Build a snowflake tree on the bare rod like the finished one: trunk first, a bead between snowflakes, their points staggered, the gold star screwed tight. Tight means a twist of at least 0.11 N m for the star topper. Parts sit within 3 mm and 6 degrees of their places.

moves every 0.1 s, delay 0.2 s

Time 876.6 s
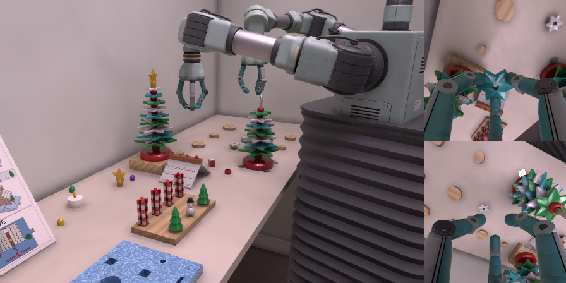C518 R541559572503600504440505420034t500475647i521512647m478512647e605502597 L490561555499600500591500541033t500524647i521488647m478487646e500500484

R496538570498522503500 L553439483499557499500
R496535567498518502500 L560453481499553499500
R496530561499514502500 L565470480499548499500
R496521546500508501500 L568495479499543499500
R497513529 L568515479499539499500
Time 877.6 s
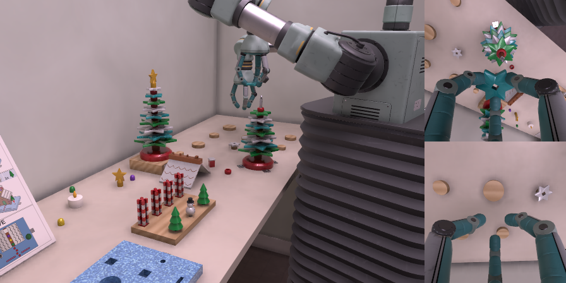C518 R537580613500600500416500446034t500475647i521512647m478512647e607518602 L542548540499600500558501419033t500524647i521488647m478487646e504485481

hold
hold
hold
hold
hold
R501499498 L500500499
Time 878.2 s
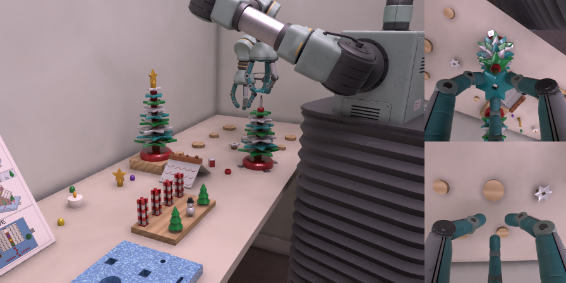C518 R537580613500600500416500446034t500475647i521512647m478512647e607518602 L546550539500600500557500418033t500524647i521488647m478487646e504486482

hold
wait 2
L500502498501500499500
L500505498502500497500
L500507498
L500507498
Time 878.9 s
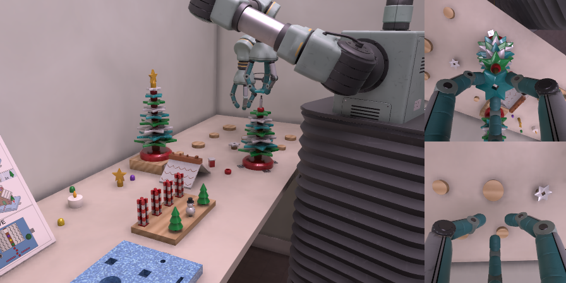C518 R537580613500600500416500446034t500475647i521512647m478512647e607518602 L545551539501600501557500418033t500524647i521488647m478487646e503488481

L501508499
L501509499
L501510499
L501510499
L501507499
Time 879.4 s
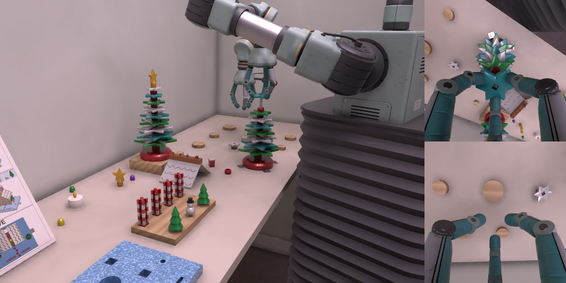C518 R537580613500600500416500446034t500475647i521512647m478512647e607518602 L545555538503600502557500418033t500524647i521488647m478487646e502491481

L501503499500501500500
hold
hold
L501503499
L501509499
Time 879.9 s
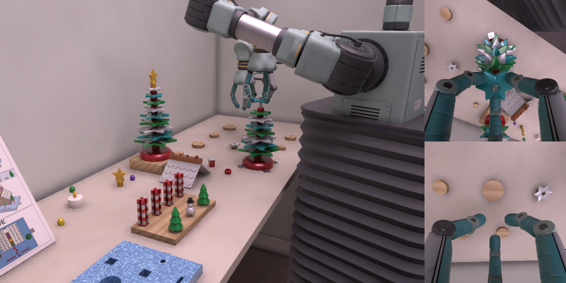C518 R537580613500600500416500446034t500475647i521512647m478512647e607518602 L545558538503600502556500417033t500524647i521488647m478487646e501492482

L501512499
L500511499
L501507499
hold
hold
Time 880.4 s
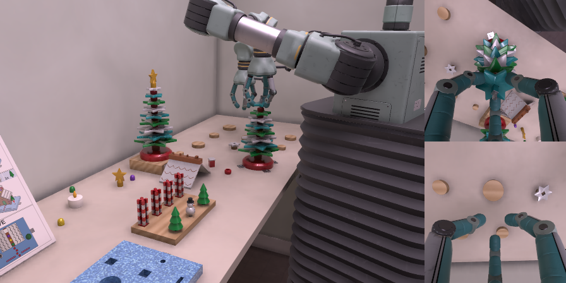C518 R537580613500600500416500446034t500475647i521512647m478512647e607518602 L545563538503600501556500417033t500524647i521488647m478487646e501495483

hold
L500497499t500493497i492507496m506504498
L500496499t500498499i497502499m502501499
L500494499t500501500i501500500m499500500
L501491499t500502500i502499500m498499500
L501484499500499500500t500503500i503498500m497498500
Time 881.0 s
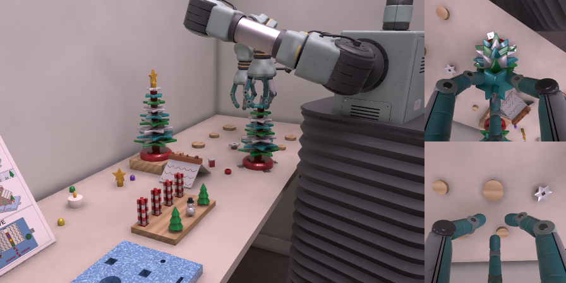C518 R537580613500600500416500446034t500475647i521512647m478512647e607518602 L545563538503600502556500417035t500525647i522488647m478487646e501495482

L500478498500498500500t500504500i503498500m496498500
L495474495500493500500t500506500i505497500m496497500
L489475490500487500500m497498501
L479487483499479501500
L471504477499472501500
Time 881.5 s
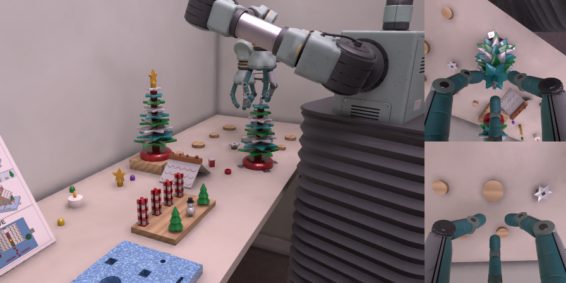C518 R537580613500600500416500446034t500475647i521512647m478512647e607518602 L544554538503600502561500421046t500531647i527485647m473484646e501490479

L465525473498462501500
L463540471498455501500
L465552472499458501500
L468560475499468501500
L474566480500482501500
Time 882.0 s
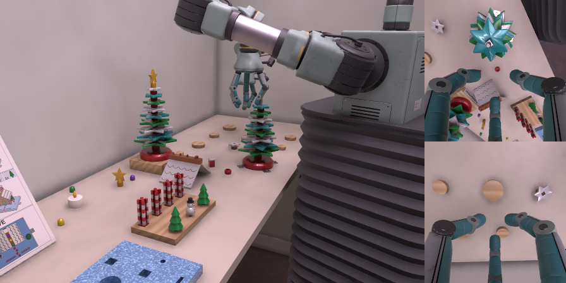C518 R537580612500600500416500446034t500475647i521512647m478512647e607518602 L529563526501600500594499465050t500533647i528484647m472483647e494499464

L480568484500492501500
L488565489
L493557493
L497543497
L499528498
